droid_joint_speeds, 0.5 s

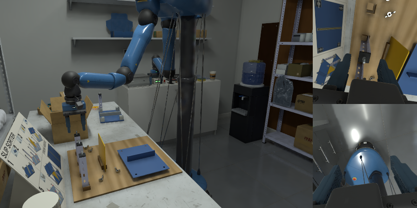R joints 52 -9 121 0 -112 0, 260 -443 187, 0 0 -100, -78 -62 0, 94. L joints 72 29 72 0 -101 -119, 240 716 188, 0 0 -100, -72 -69 0, 52. Torso joints 774. Base. Camera -403 1467 573, 31 -91 -28, -95 -33 0

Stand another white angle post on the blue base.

[0.00, 0.00, 0.00, 0.00, 0.00, 0.00, 0.00, 0.00, 0.01, -0.38, 0.00, 0.37, 0.01, 0.44, 0.000, 0.000, 0.000, 0.000]
